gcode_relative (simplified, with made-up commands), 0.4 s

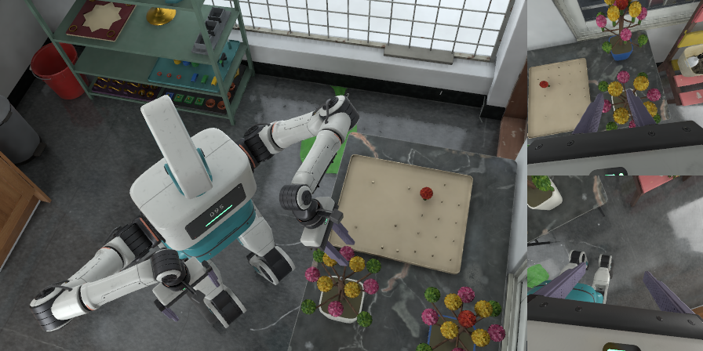R 300 -199 329, 0 0 -100, 0 -100 0, 128. L 487 180 366, 43 21 -88, 50 -87 3, 51. Base. Camera 865 -186 1671, -46 23 -85, 63 76 -14

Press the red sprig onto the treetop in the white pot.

T2 G91 G1 X-12.6 Y89.1 Z-20.6 A-0.5 B1.4 C0.2 S50.8
